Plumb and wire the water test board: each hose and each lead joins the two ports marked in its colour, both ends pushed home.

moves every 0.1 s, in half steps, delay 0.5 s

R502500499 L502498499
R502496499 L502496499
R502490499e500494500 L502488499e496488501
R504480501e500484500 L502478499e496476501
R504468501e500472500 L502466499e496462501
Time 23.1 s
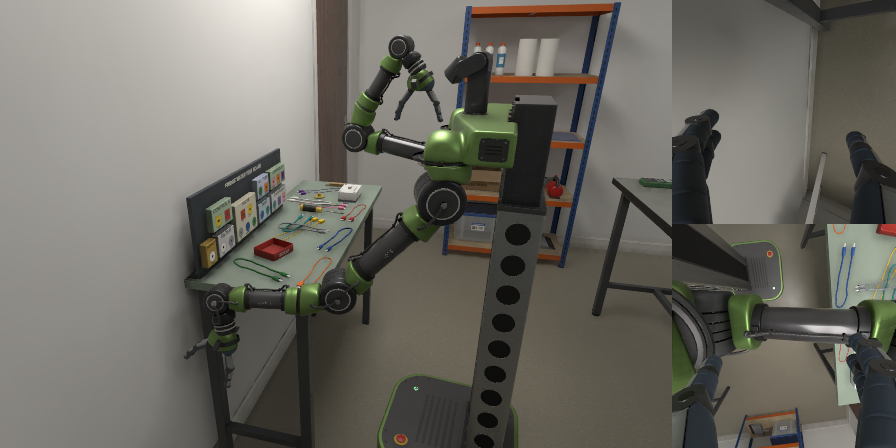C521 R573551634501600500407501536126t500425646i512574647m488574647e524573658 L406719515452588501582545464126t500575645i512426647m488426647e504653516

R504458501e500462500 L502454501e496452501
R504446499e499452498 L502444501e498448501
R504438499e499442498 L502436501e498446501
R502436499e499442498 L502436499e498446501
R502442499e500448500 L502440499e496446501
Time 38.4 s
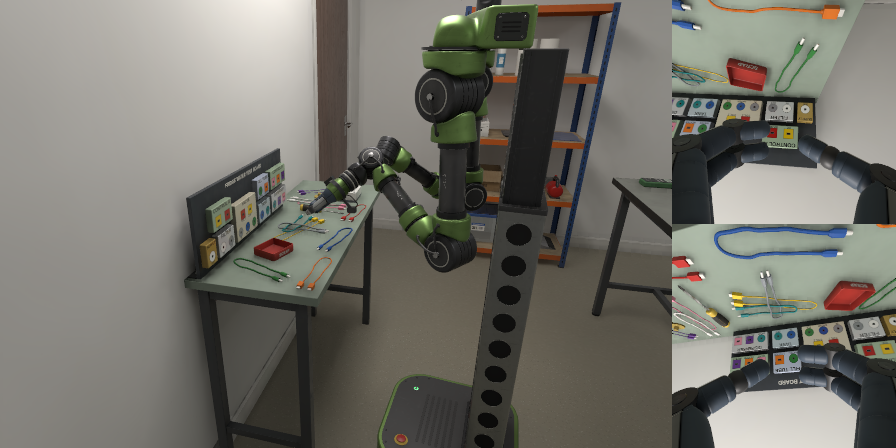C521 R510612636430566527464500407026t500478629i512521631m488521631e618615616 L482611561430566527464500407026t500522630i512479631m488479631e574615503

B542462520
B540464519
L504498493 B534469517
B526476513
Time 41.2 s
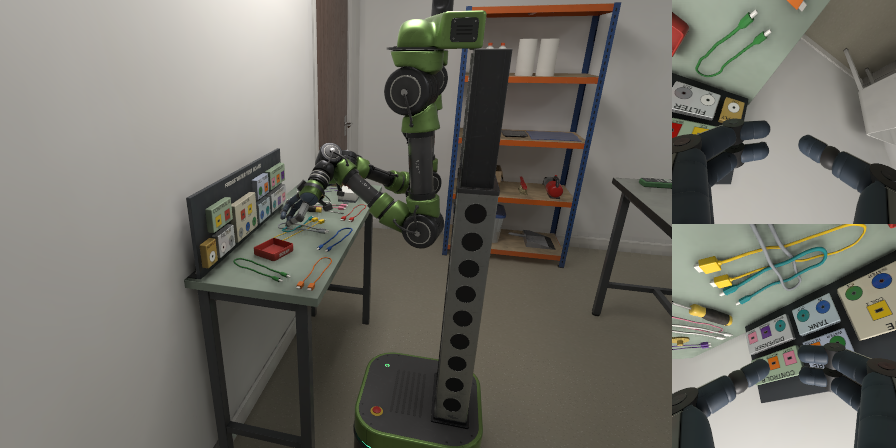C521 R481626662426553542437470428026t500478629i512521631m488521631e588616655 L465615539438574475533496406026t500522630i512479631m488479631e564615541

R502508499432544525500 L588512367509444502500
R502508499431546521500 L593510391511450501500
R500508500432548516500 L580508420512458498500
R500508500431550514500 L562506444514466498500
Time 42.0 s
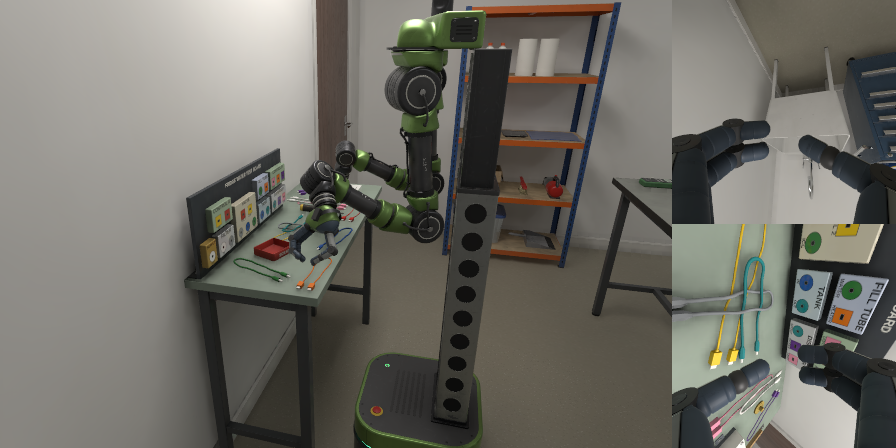C521 R481631662427557538440420504026t500478629i512521631m488521631e590616654 L485620490464577447582500443026t500522630i512479631m488479631e565615549

R498508501434552489500
R498510501436552482500
R498514501438552475500
R498516501439552470500
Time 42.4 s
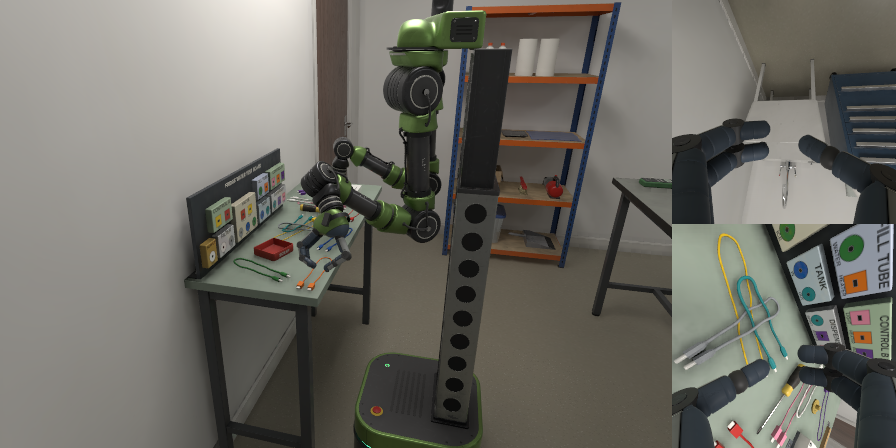C521 R481632661435568534453429552026t500478629i512521631m488521631e588616653 L491620485472580447589501454026t500522630i512479631m488479631e562615550

R498520501443552465500
R496524501450552459500
R496532501460552451500
R494538500469554447500
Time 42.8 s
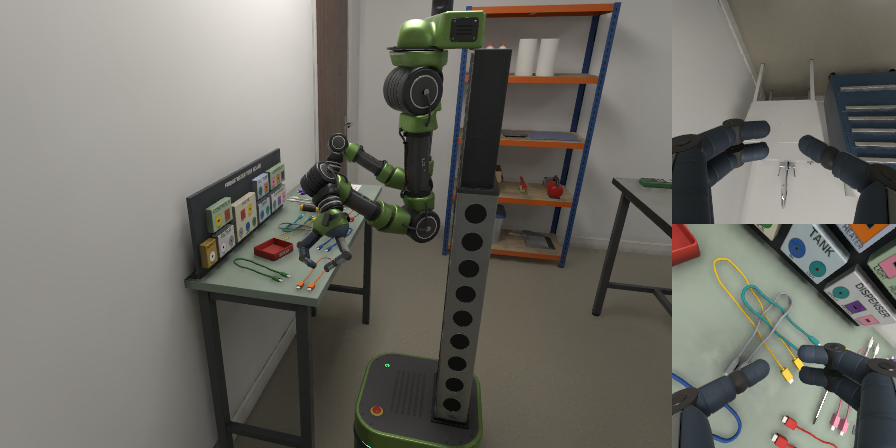C521 R480635661453586521474464590026t500478629i512521631m488521631e579616653 L491620485472580447589501455026t500522630i512479631m488479631e562615550

R495546497481558449500
R497548497492562461500
R498550494501566481500
R501550496504566499500
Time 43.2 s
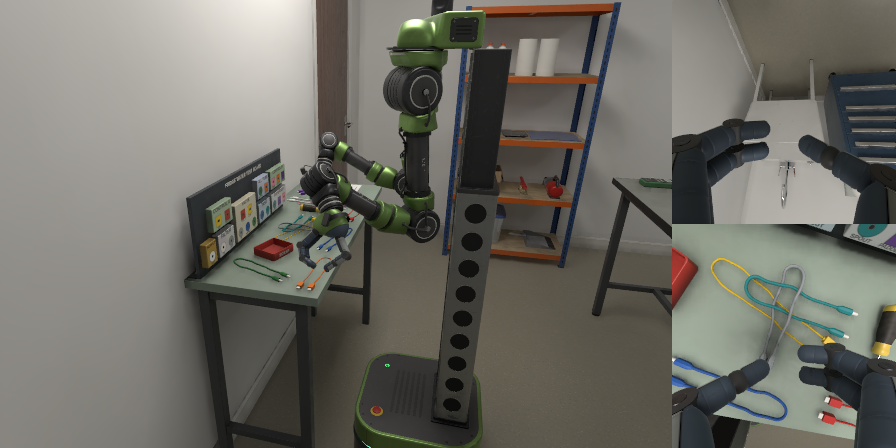C521 R480640661480598503500497600026t500478629i512521631m488521631e569615655 L491620485472580447589501455026t500522630i512479631m488479631e562615550

R503556497504548507500
R504556499
R502542499
R500522500
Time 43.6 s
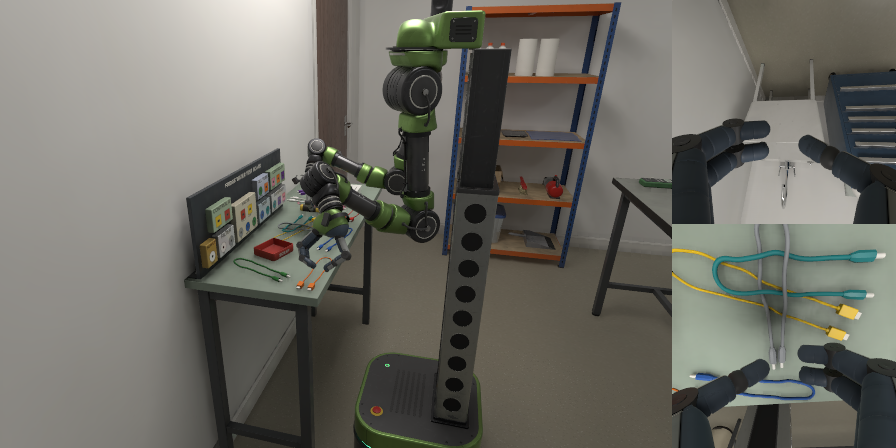C521 R479648660505600498536501593026t500478629i512521631m488521631e564615657 L490620485472580447589501455026t500522630i512479631m488479631e562615550

hold
hold
hold
R502508499500492500500t500504500i500496500m500496500
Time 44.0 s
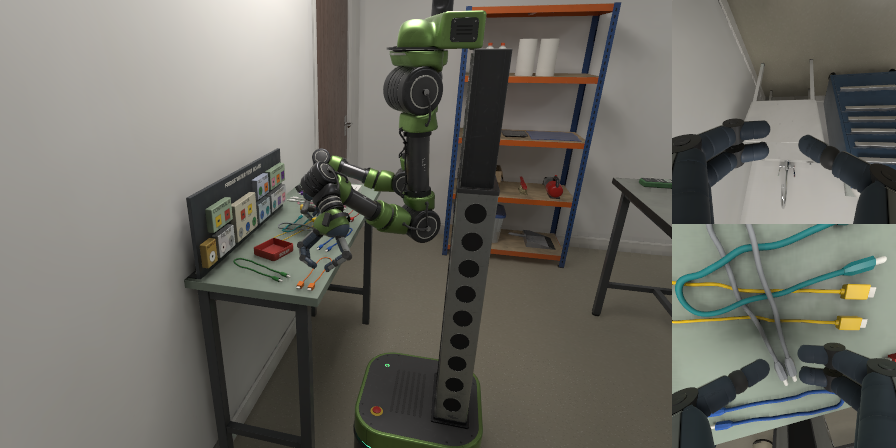C521 R480657660502600499554500584026t500478629i512521631m488521631e570615655 L491620485472580447589501455026t500522630i512479631m488479631e562615550

R501522502500486500500t500503498i500498499m500498499
R499534502500478500500t500511494i500492497m500492497
R497538503500474500500t500502499i500498499m500498499
R497538503500474500500t500508497i500493498m500493498
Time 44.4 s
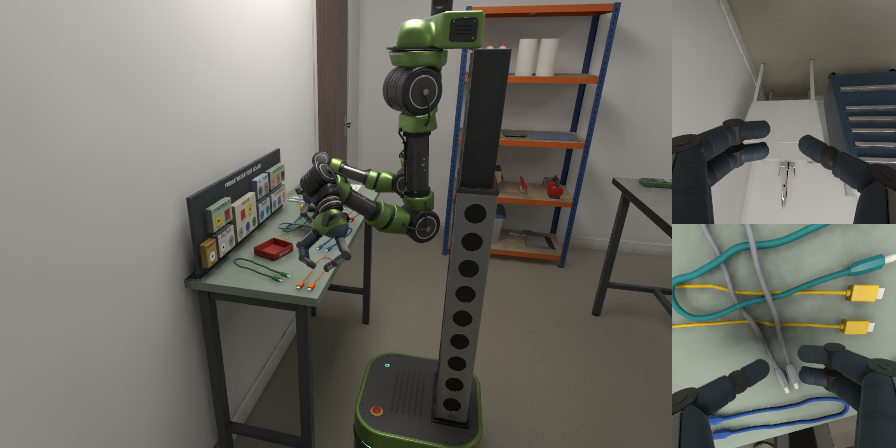C521 R479658660501600499554500584026t500478629i512521631m488521631e571616655 L491620485472580447589501455026t500522630i512479631m488479631e562615550

R497532503500478500500t500496504i500502502m500502502
R501522502500486500500t500503500i500497500m500497500
Rt500496503i500502502m500502502
R502502499
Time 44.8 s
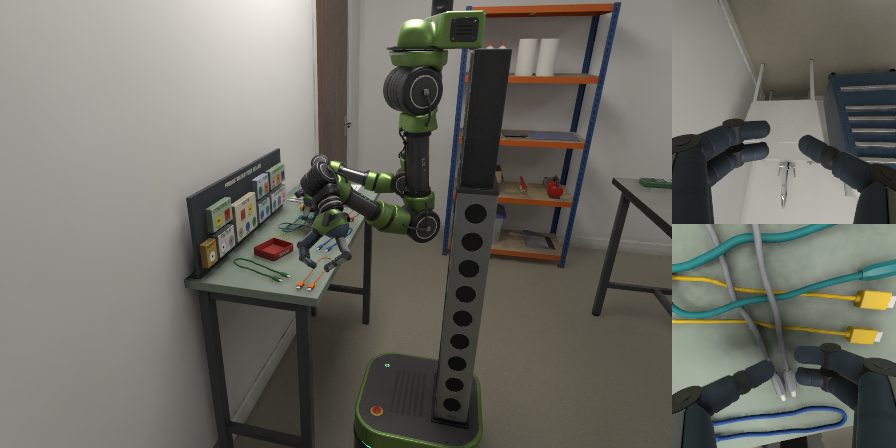C521 R479663660502600499545500589013t500486626i512515629m488515629e569615655 L491620485472580447589501455026t500522630i512479631m488479631e562615550

Ri500502501m500502501
Rt500498501
Rt500498501
hold
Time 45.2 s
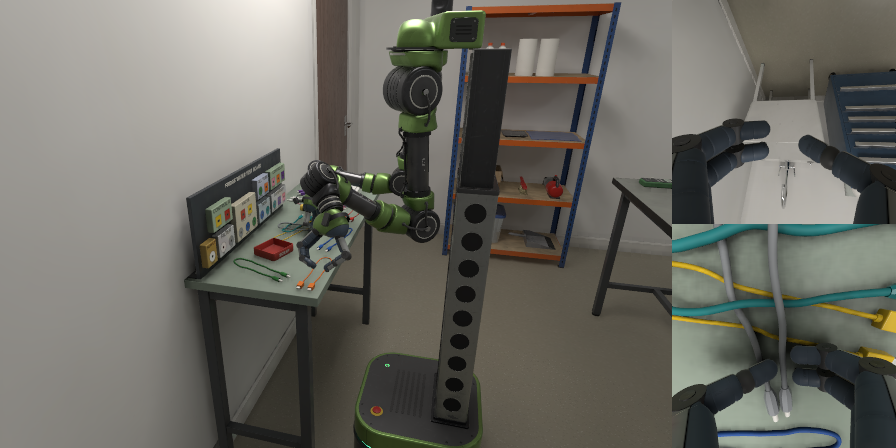C521 R478668661502600499536500593011t500486628i512514629m488514629e567615656 L491620485472580447589501455026t500522630i512479631m488479631e562615550

hold
hold
Rt500501500i500498500m500498500
Rt500505500i500495500m500495500
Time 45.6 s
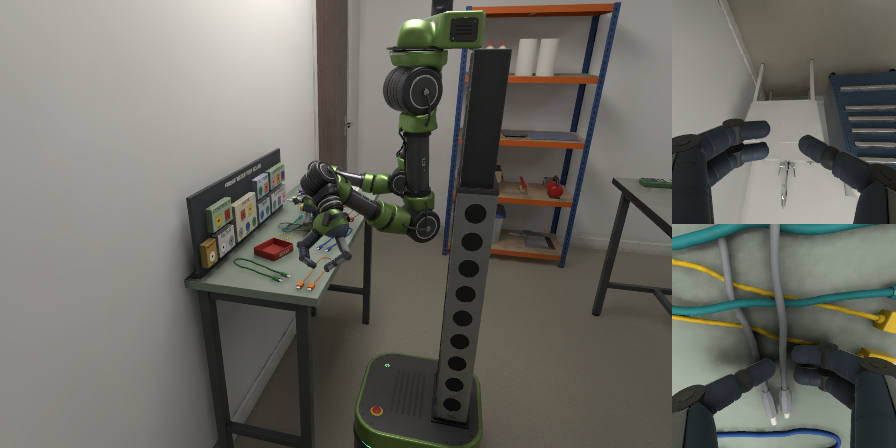C521 R478668660502600499536500593015t500483629i512516631m488516631e567615656 L491620485472580447589501455026t500522630i512479631m488479631e562615550

Rt500505500
Rt500505500i500495500m500495500
Rt500505500i500495500m500495500
Rt500505500i500495500m500495500
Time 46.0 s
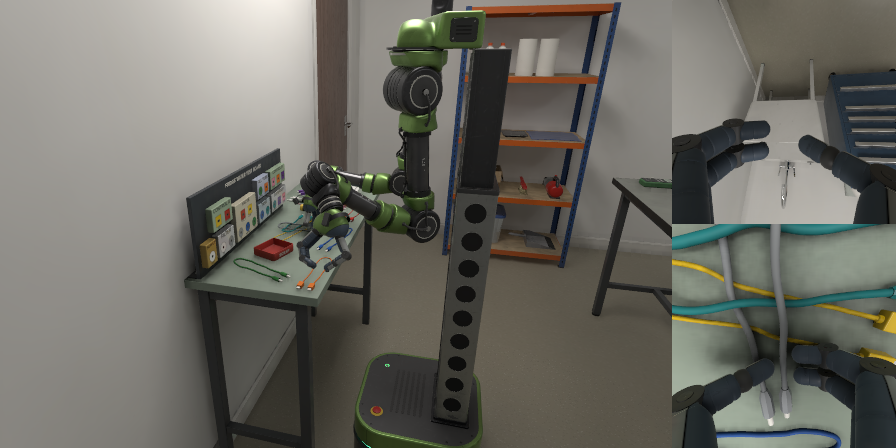C521 R478668660502600499536500593016t500483630i512515631m488515631e567615656 L491620485472580447589501455026t500522630i512479631m488479631e562615550

Rt500506500i500495500m500495500
Rt500501499i500494499m500494499
Rt500502498i500498499m500498499
Rt500506496i500496497m500496497
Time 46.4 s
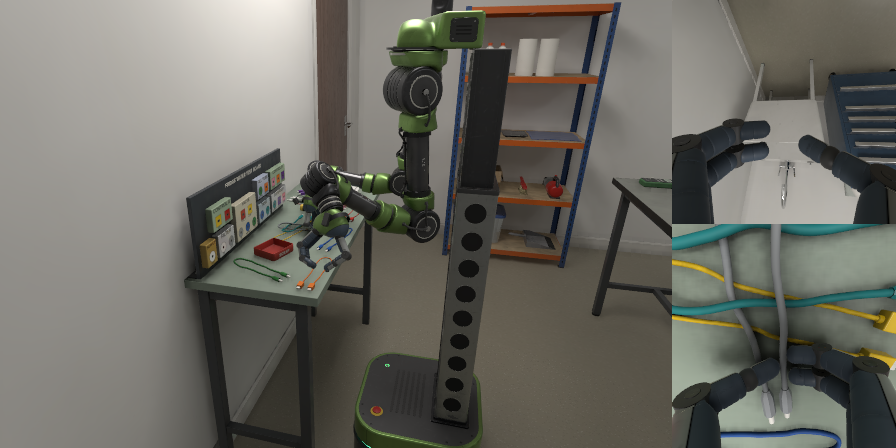C521 R478668660502600499536500593004t500488630i512510631m488510631e567615656 L491620485472580447589501455026t500522630i512479631m488479631e562615550

Rt500509495i500495497m500495497
Rt500511494i500493496m500493496
hold
hold
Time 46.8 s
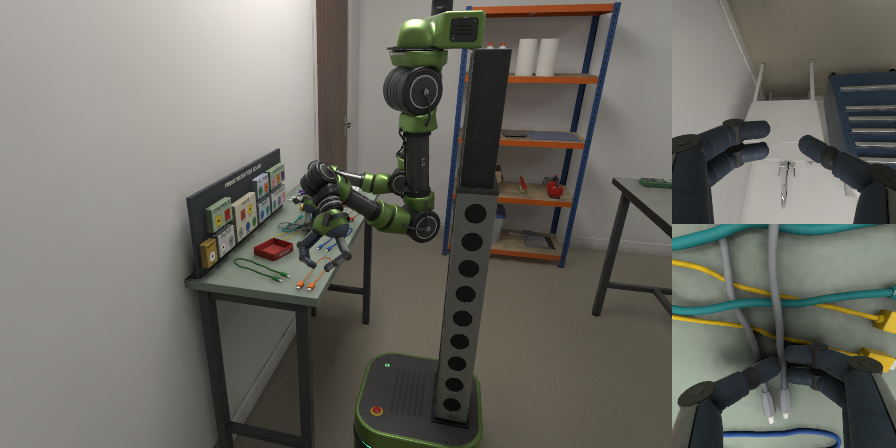C521 R478668660502600499536500593003t500488631i512508632m488508632e567615656 L491620485472580447589501455026t500522630i512479631m488479631e562615550

hold
hold
hold
R506490513500494500500
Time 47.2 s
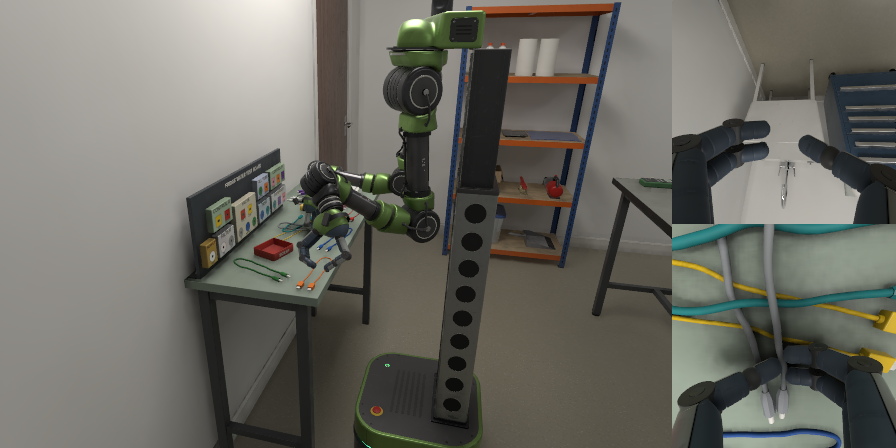C521 R478668660502600499536500593001t500490630i512508631m488508631e567615656 L491620485472580447589501455026t500522630i512479631m488479631e562615550

R512478528500486500500
R516484541500480500500
R520502546500478500500
R517514537500482500500
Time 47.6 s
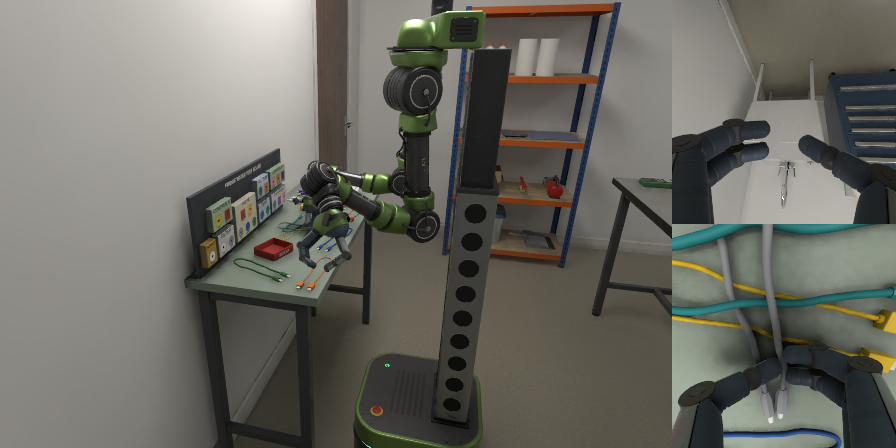C521 R478668660502600499536500593001t500490630i512508631m488508631e567615656 L491620485472580447589501455026t500522630i512479631m488479631e562615550

hold
hold
L504500499
hold
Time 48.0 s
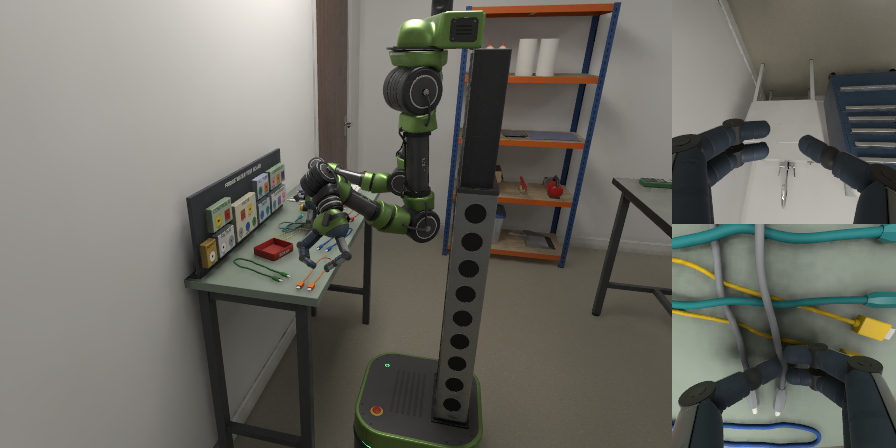C521 R480666665502600499528500596000t500490630i512508631m488508631e566615657 L491620485472580447589501455026t500522630i512479631m488479631e562615550

hold
hold
Rt500508495i500494497m500495497
Rt500501497i500501498m500501498
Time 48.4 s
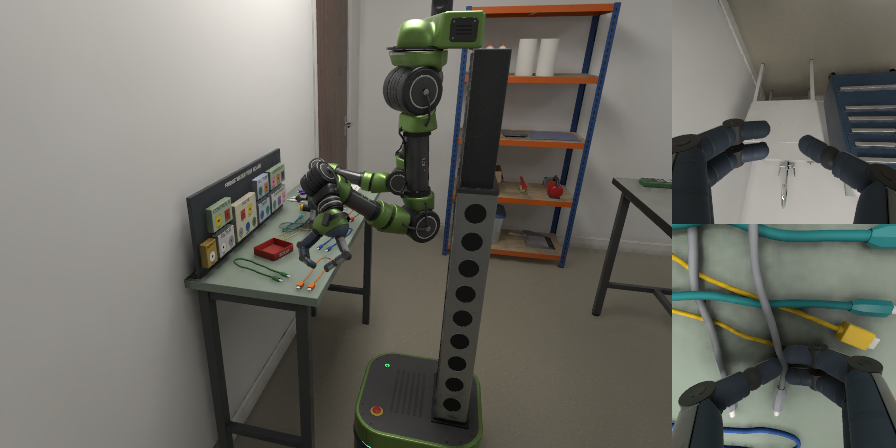C521 R481667669502600499522500598000t500490630i512508631m488508631e566615658 L491620485472580447589501455026t500522630i512479631m488479631e562615550

Rt500490499i500511500m500512500
Rt500484500i500517500m500517500
Rt500485500i500516500m500515500
Ri500511500
Rt500497500m500503500
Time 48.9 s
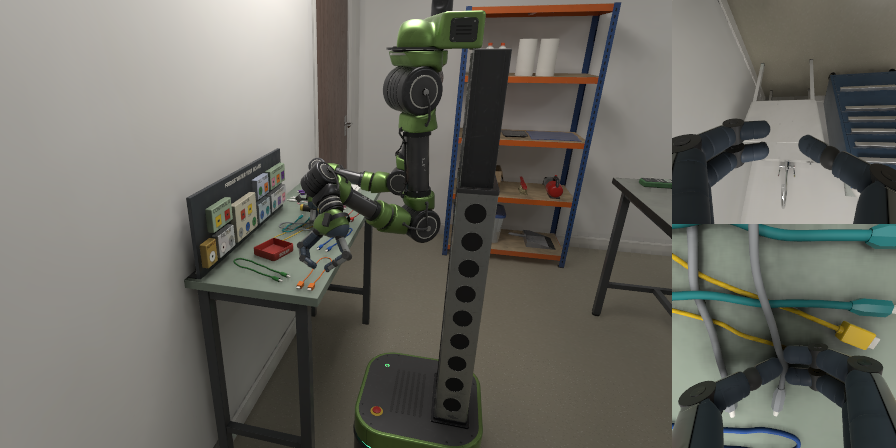C521 R482667669502600499522500598000t500490630i512508631m488508631e566615658 L491620485472580447589501455026t500522630i512479631m488479631e562615550

Ri500501500
hold
hold
hold
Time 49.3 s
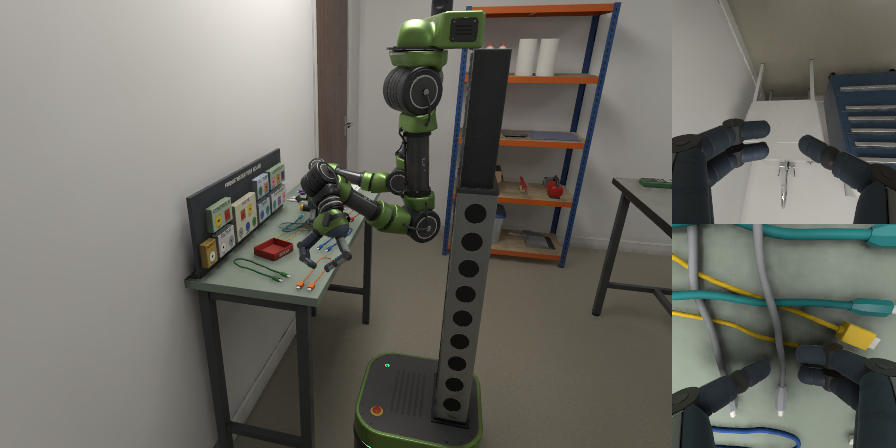C521 R482667669502600499522500598031t500475629i512523630m488523631e566615658 L491620485472580447589501455026t500522630i512479631m488479631e562615550

hold
hold
hold
R501494502
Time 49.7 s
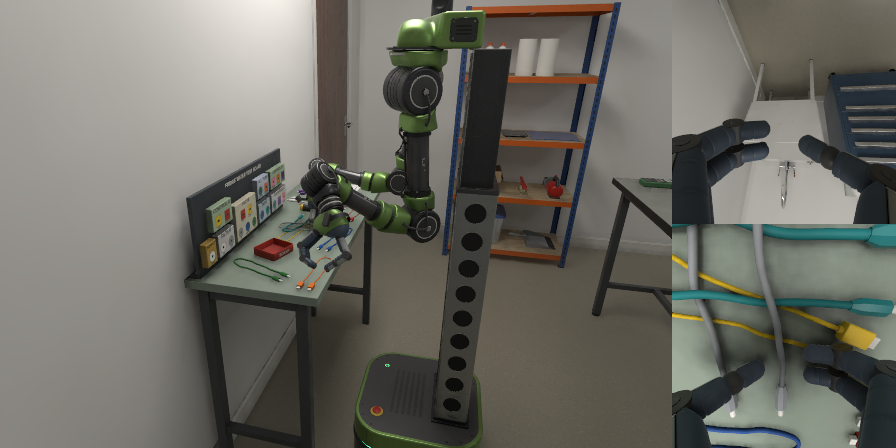C521 R482667669502600499522500598035t500474629i512526630m488525631e566615658 L491620485472580447589501455026t500522630i512479631m488479631e562615550

R502480501
R502464499
R502446499
R502442499
R502456499
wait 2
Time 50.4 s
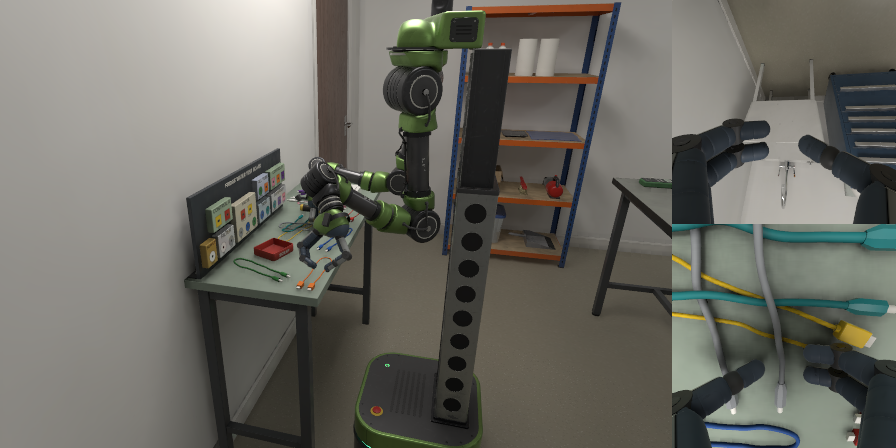C521 R482665669502600499522500598034t500474629i512526630m488525631e566615658 L491620485472580447589501455026t500522630i512479631m488479631e562615550

hold
hold
R504480499t500504500i500495500m500496500
R508468498500502500500t500502499i500499500m500498499
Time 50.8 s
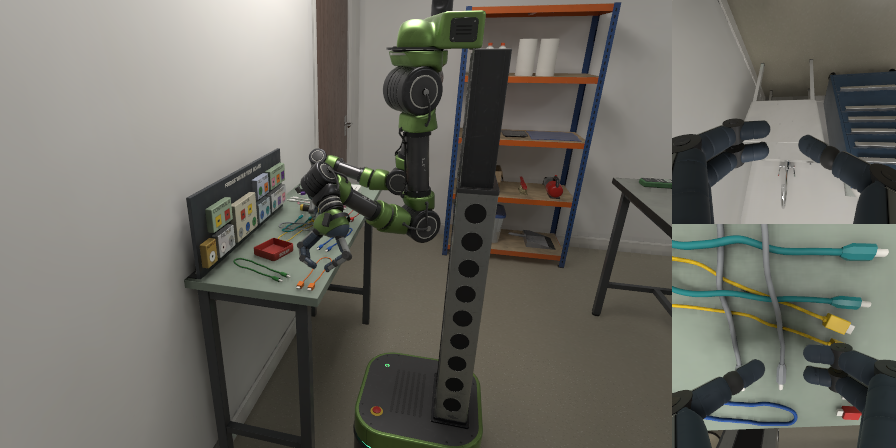C521 R482657669502600499522500598034t500474629i512526630m488525631e565615658 L491620485472580447589501455026t500522630i512479631m488479631e562615550

R526478488498510499500t500503500i500498500m500497500
R542504479495518497500t500502500m500499500
R546524478493520498500t500504498i500497499m500497499
R539530482494516500500t500501500i500499500m500499500
R524524489496510499500t500503499i500498499m500497499
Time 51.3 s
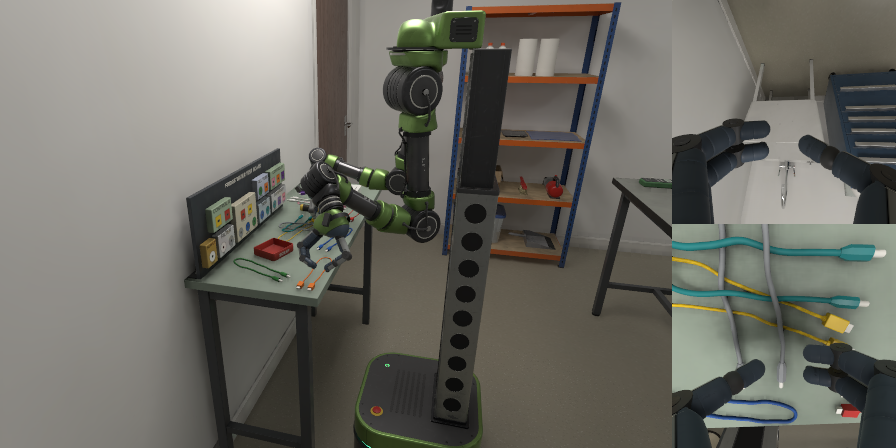C521 R482656669502600499522500598033t500475630i512525630m488524631e565615658 L491620485472580447589501455026t500522630i512479631m488479631e562615550

Rt500499501i500499501m500500501
hold
hold
hold
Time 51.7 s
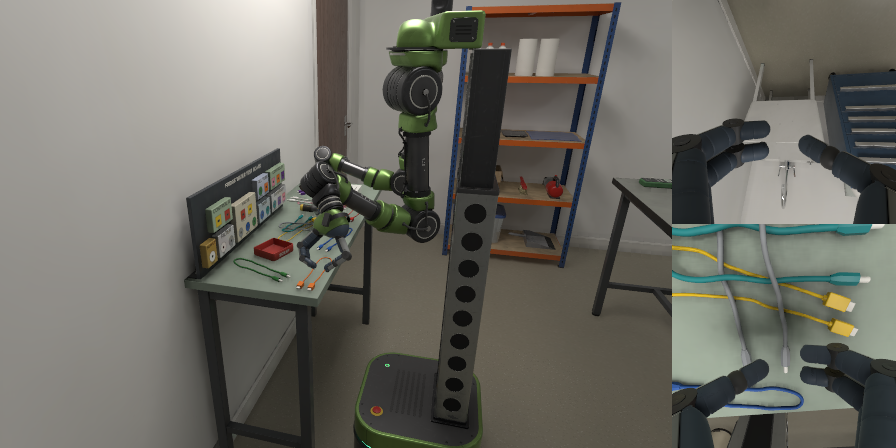C521 R487655666503600497530502595027t500478629i512523630m488521630e570616656 L491620485472580447589501455026t500522630i512479631m488479631e562615550

hold
R505516503501502502500
R506534505501504502500
R505546503
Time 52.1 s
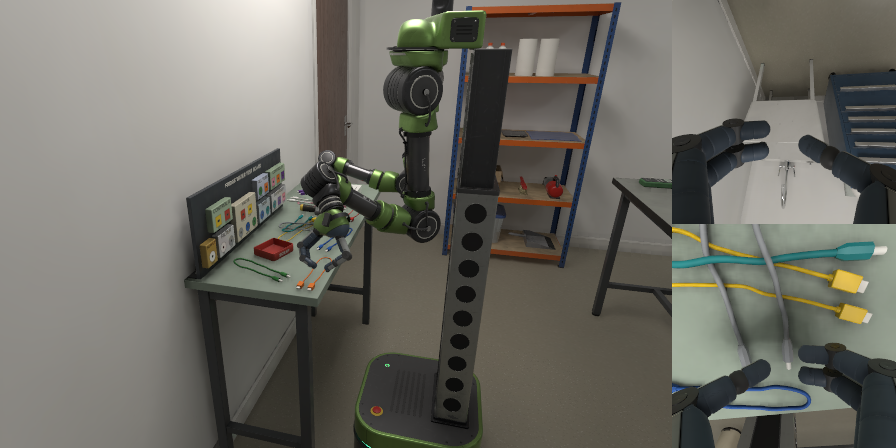C521 R489659665503600495534504594025t500478629i512521631m488520631e574616655 L491620485472580447589501455026t500522630i512479631m488479631e562615550

R504546501
R502536499
R502528499
R502516499
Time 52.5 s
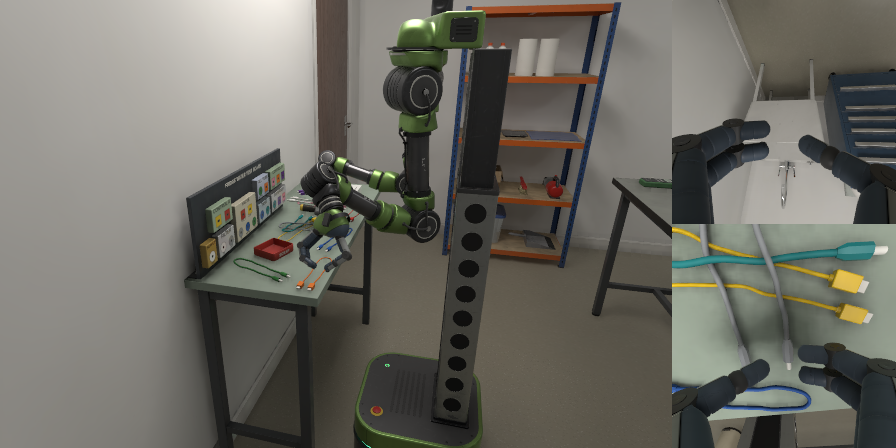C521 R490660665503600495534504594025t500478629i512521631m488521631e575616654 L491620485472580447589501455026t500522630i512479631m488479631e562615550

hold
hold
hold
Rt500503501i500496501m500496500
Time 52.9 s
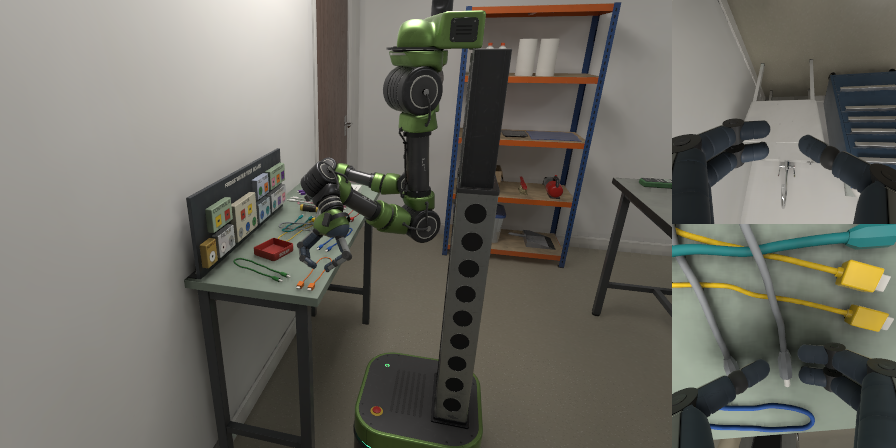C521 R490667665502600495536504593025t500478629i512521631m488521631e576616654 L491620485472580447589501455026t500522630i512479631m488479631e562615550

R502506501t500504501m500495500
Rt500504501i500496501m500495500
R502506501t500505500i500495500m500495500
Rt500504500i500495500m500495500
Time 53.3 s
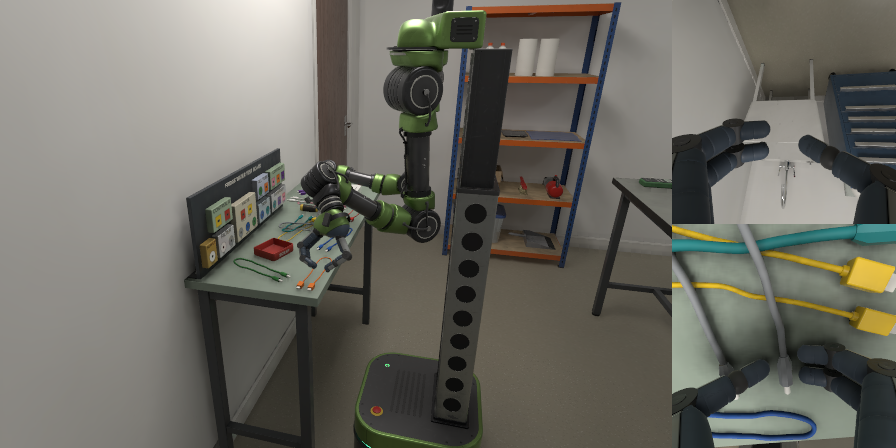C521 R490668665502600495535504593025t500478629i512521630m488521631e576616654 L491620485472580447589501455026t500522630i512479631m488479631e562615550

Rt500504501i500495501m500495500
Rt500504501i500496501
R502504501t500501500i500500499m500499499
R504490501t500507497i500495498m500494497
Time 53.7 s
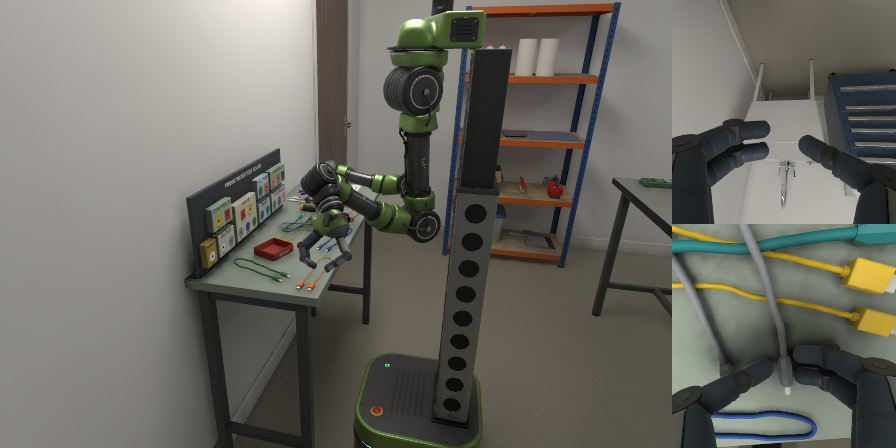C521 R490668665502600495535504593015t500483629i512516630m488515631e576616654 L491620485472580447589501455026t500522630i512479631m488479631e562615550

R504470501502502499500t500511493i500492496m500490495
R502432501t500512492i500491495m500489494
R502406499t500511493
R502422499500500500500
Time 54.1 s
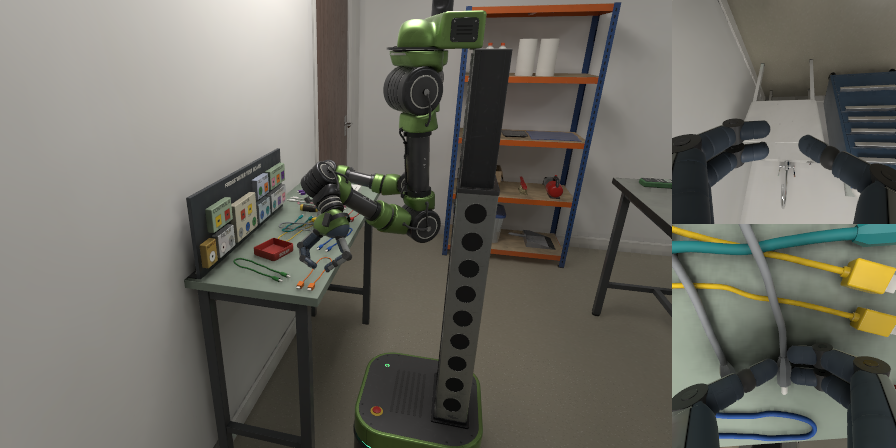C521 R490668665502600495535504593009t500486629i512511630m488512631e576616654 L491620485472580447589501455026t500522630i512479631m488479631e562615550

R502456499
hold
hold
hold
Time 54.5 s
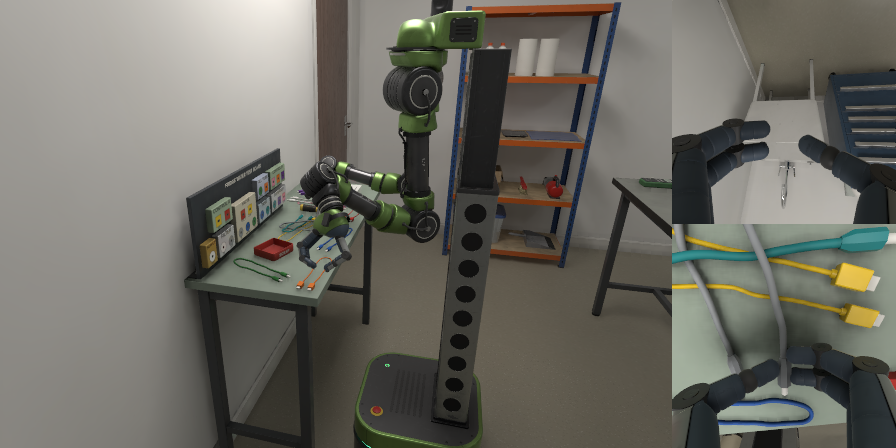C521 R490662665502600496536503593006t500488627i512511630m488511630e576616654 L491620485472580447589501455026t500522630i512479631m488479631e562615550

hold
R502474499
R502444499501498502500
R500412500508492512500
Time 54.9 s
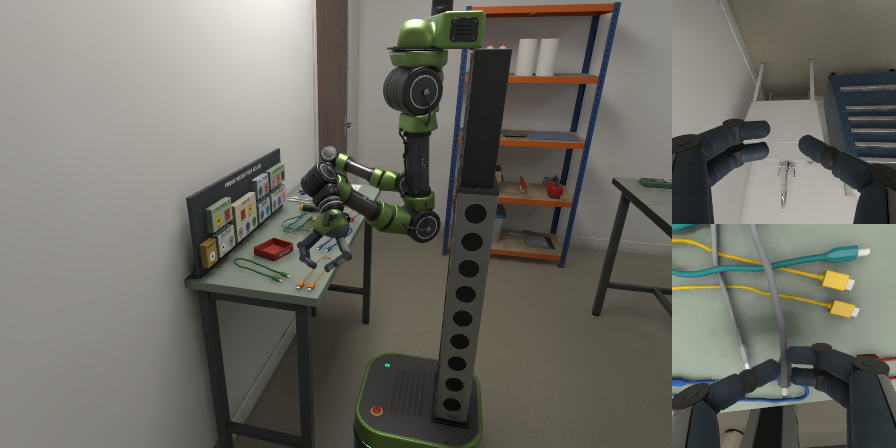C521 R490654665502600496536503593006t500488627i512511630m488511630e575616654 L491620485472580447589501455026t500522630i512479631m488479631e562615550

R500398500515484523500
R502406499527470536500
R503424497536458543500
R503442497541448546500
R499452498545442545500
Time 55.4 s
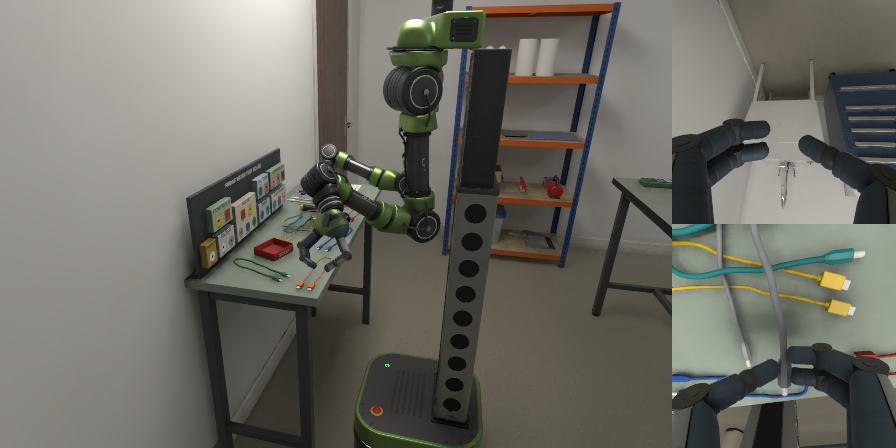C521 R490649665501600496535503594006t500488627i512511630m488511630e573616655 L491620485472580447589501455026t500522630i512479631m488479631e562615550

R498458501546440541500
R496462501548438536500
R494464502550436533500
R490466501551436531500
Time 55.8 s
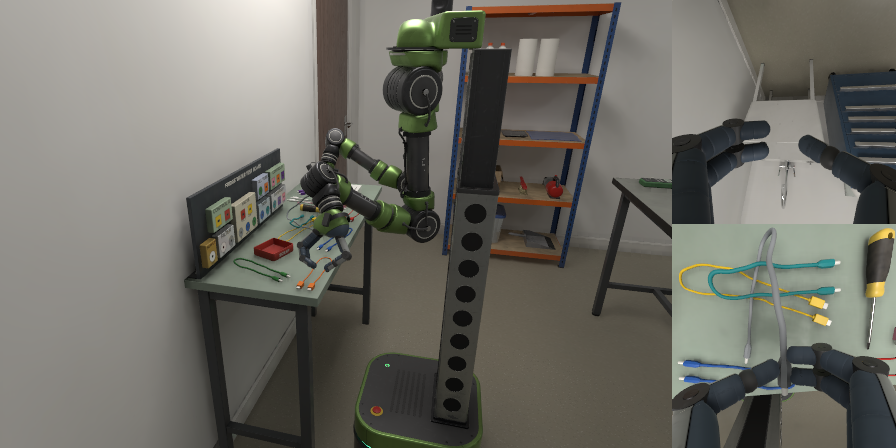C521 R489634665480597510518493598006t500488627i512511630m488511630e579616653 L491620485472580447589501455026t500522630i512479631m488479631e562615550

R490468503550436527500
R489468503551436522500
R487470504550436520500
R485470505551436518500
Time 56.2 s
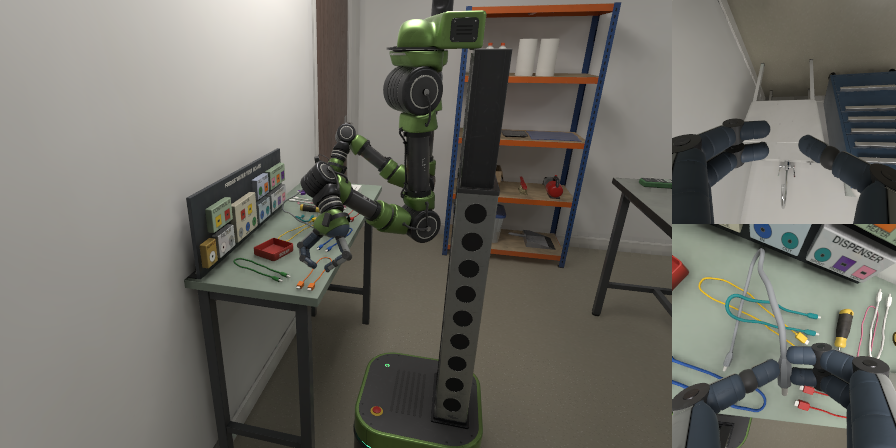C521 R488626666451584523487467593006t500488627i512511630m488511630e586616651 L491620485472580447589501455026t500522630i512479631m488479631e562615550

R485470505550436514500
R487472504552438512500
R487472504553438509500
R487470506554438507500
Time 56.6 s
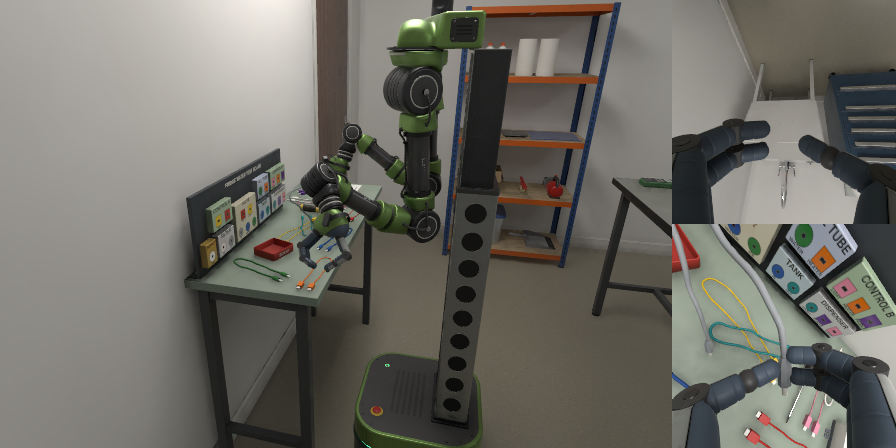C521 R486621666432569523465441573006t500488627i512511630m488511630e590616650 L491620485472580447589501455026t500522630i512479631m488479631e562615550

R487470506554438505500
R489470505555438502500
R491470505554438498500
R491470505555440496500
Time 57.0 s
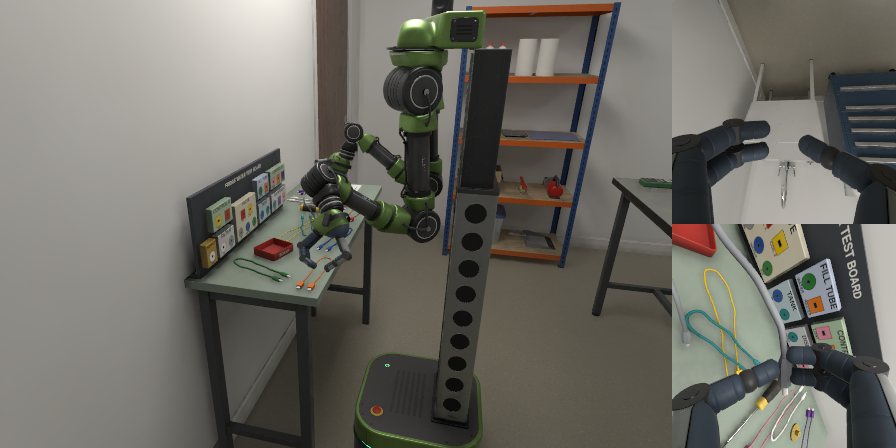C521 R482615667417555512450419530006t500488627i512511630m488511630e590616650 L491620485472580447589501455026t500522630i512479631m488479631e562615550

R493468504555440494500
R492468502556440492500
R494468502557440489500
R494466502557440487500
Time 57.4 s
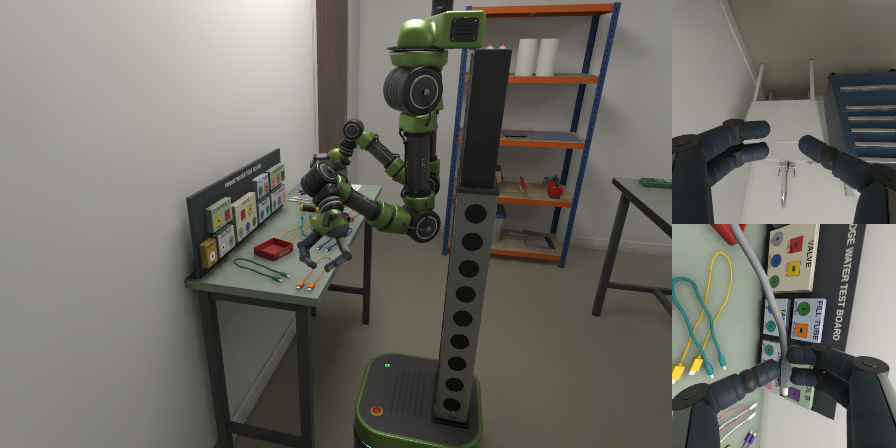C521 R480611668414551499449415489006t500488627i512511630m488511630e588616651 L491620485472580447589501455026t500522630i512479631m488479631e562615550

R494464502558442485500
R494464502557442483500
R496462501557442481500
R496460501558442478500
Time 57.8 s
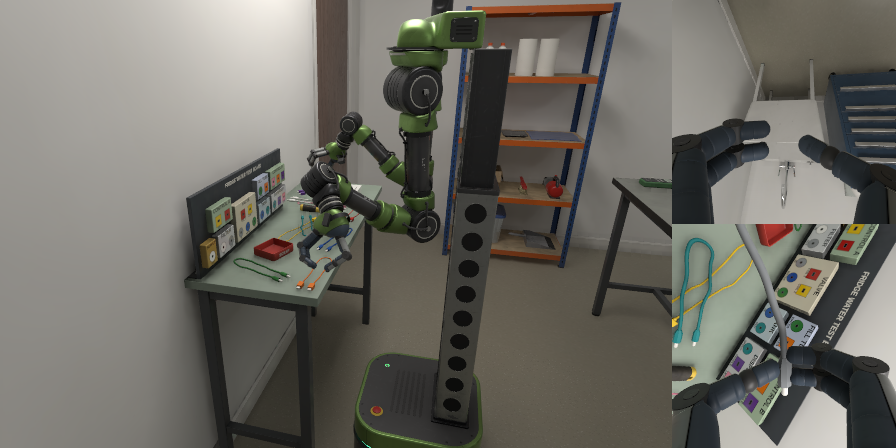C521 R478605668420558484461430441006t500488627i512511630m488511630e579616653 L491620485472580447589501455026t500522630i512479631m488479631e562615550

R494458502558444476500
R490454501559446474500
R484446501558450470500
R475436501556454471500
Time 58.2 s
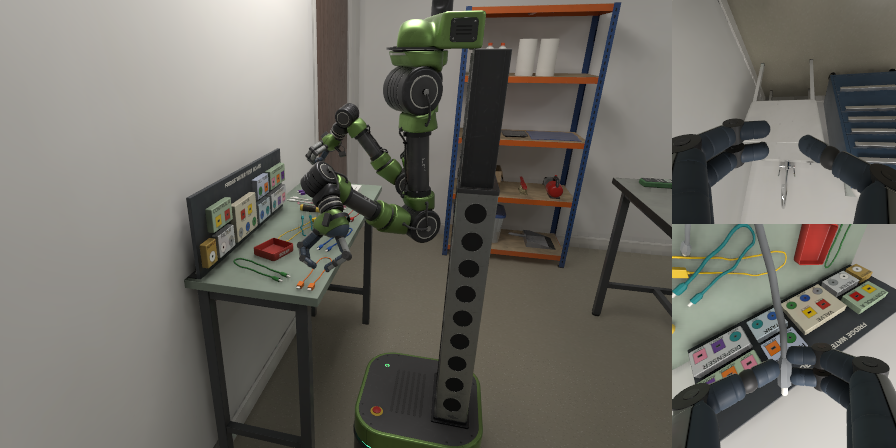C521 R476599668432571480483458411006t500488627i512511630m488511630e568615654 L491620485472580447589501455026t500522630i512479631m488479631e562615550

R456412507545466482500
R439388512533478498500
R433366514519492515500
R436354511511500528500
